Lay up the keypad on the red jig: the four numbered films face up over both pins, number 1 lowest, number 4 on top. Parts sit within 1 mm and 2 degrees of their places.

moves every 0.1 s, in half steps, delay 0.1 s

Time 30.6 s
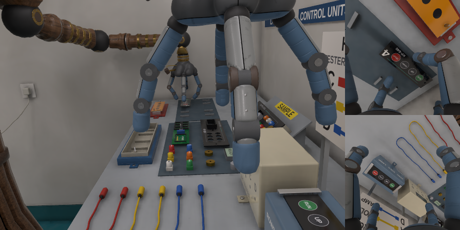C517 R517527329500600500507500600196t500390679i609500679m500609679r391500679e423468285 L511580598500600500400500508068t500544679i646500657m500456679r354500657e406503603

L498520498t500488500m500513499
L498508498t500488500m500514499
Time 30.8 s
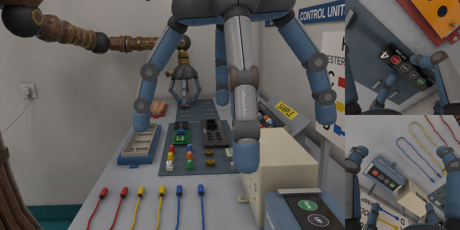C517 R517527329500600500507500600196t500390679i609500679m500609679r391500679e423469285 L511583598500600500400500508052t500536679i646500657m500464679r354500657e406505603

L498500498t500488500m500513500
Lt500491500m500508500
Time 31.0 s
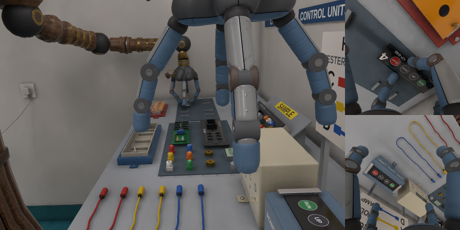C517 R517527329500600500507500600196t500390679i609500679m500609679r391500679e423469285 L511584598500600500400500508037t500528679i646500657m500472679r354500657e406506603

Lt500496498i497500503m500506497r502500502
Li493500506r504500504
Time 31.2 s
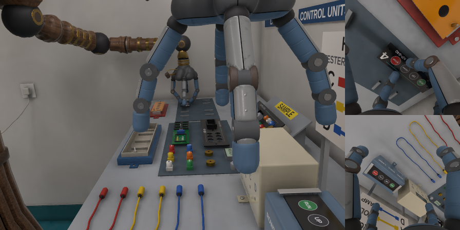C517 R517527329500600500507500600196t500390679i609500679m500609679r391500679e423468285 L511584598500600500400500508030t500525680i646500657m500475680r354500658e406506603

L498500500i493500506r506500505
L496490498i494500505r505500504
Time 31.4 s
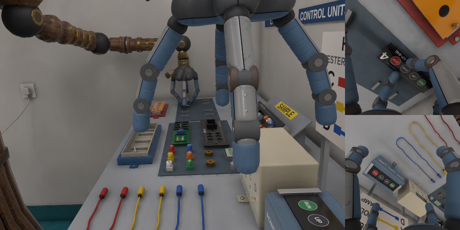C517 R517527329500600500507500600196t500390679i609500679m500609679r391500679e423469285 L511584598500600500400500508031t500526679i642500661m500475679r357500660e406506603

L494476496i494500504r504500504
L487456491r505500504e496476506
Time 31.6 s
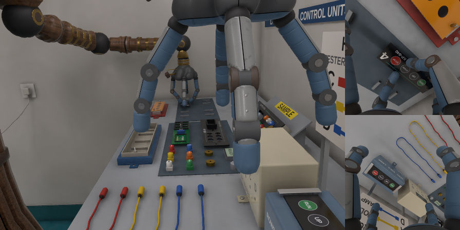C517 R517527329500600500507500600196t500390679i609500679m500609679r391500679e423469285 L511583598500600500400500508031t500526679i639500664m500475679r360500663e406506603

L479442484i496500503r503500503e487468511
L462448471i497500502r501500500
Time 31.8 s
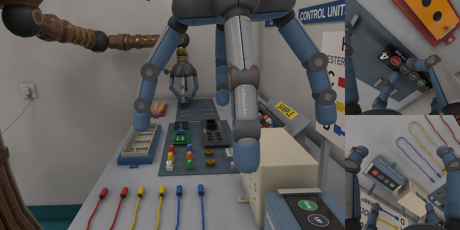C517 R517527329500600500507500600196t500390679i609500679m500609679r391500679e423468285 L509577597500600501400500508031t500526679i635500666m500475679r364500666e405503604

L445464458498498500500
L432482449r500500499
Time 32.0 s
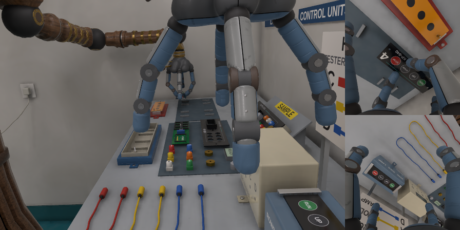C517 R517527329500600500507500600196t500390679i609500679m500609679r391500679e423469285 L504572593500600501400500507031t500526679i633500668m500475679r364500666e401500605

L424494444500498502500r505500503e447506510
L421500442500498502500e446506508
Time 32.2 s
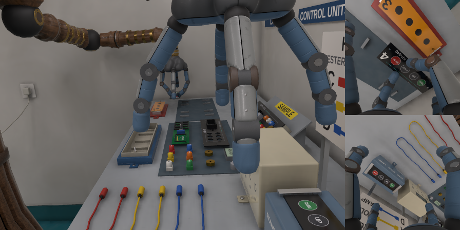C517 R517527329500600500507500600196t500390679i609500679m500609679r391500679e423469285 L497571588501600500400501507031t500526679i632500668m500475679r364500665e395501607

L423500442498498502500e452514504
L430508445e456518501
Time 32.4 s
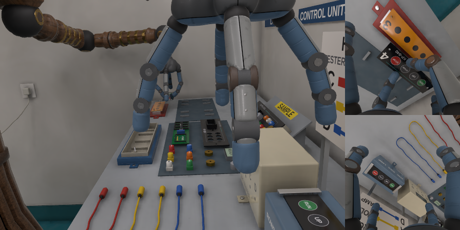C517 R517527329500600500507500600196t500390679i609500679m500609679r391500679e423468285 L488571581501600501400501506031t500526679i632500668m500475679r368500668e388501608

L438518452498498502500e462516501
L458522469
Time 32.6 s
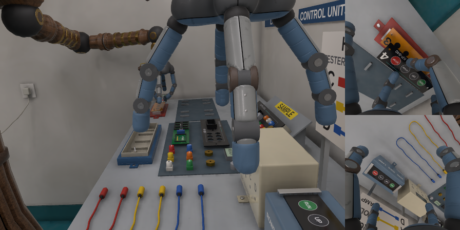C517 R517527329500600500507500600196t500390679i609500679m500609679r391500679e423468285 L481572576501600501400500505031t500526679i632500668m500475679r368500668e382503608

L479522484
L491514493
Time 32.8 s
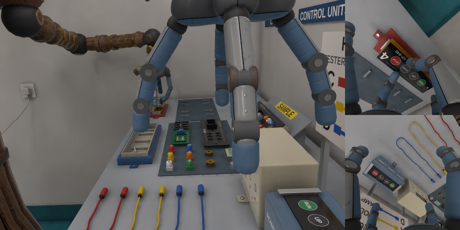C517 R517527329500600500507500600196t500390679i609500679m500609679r391500679e423469285 L477575573500600501400500504031t500526679i632500668m500475679r369500668e379505608

hold
hold
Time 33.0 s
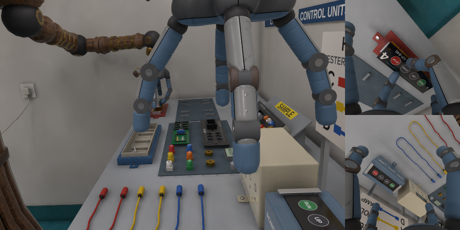C517 R517527329500600500507500600196t500390679i609500679m500609679r391500679e423469285 L476576573500600500400500504031t500526679i632500668m500475679r369500668e378506608

hold
L498500500
L500502500
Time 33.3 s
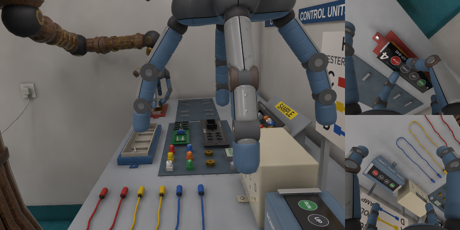C517 R517527329500600500507500600196t500390679i609500679m500609679r391500679e423469285 L476576573500600500400500504031t500526679i632500668m500475679r369500668e378506608

L500504500
L498506500
